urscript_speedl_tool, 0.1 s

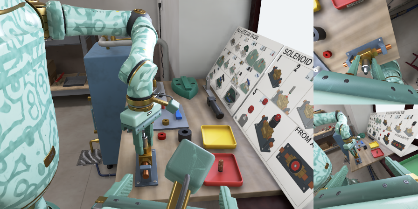R 10 229 218, 16 36 92, 98 4 -19, 110. L -53 390 537, 0 100 0, -57 0 -82, 33. Camera 465, -2 45 90, 100 5 0

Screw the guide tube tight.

speedl(in_tool([0.000, 0.000, 0.000, 0.00, 0.00, 0.00]), a=5) # right
rq_move(0) # right
speedl(in_tool([0.000, 0.000, 0.000, -0.03, 0.00, -0.02]), a=5) # left
rq_move(144) # left
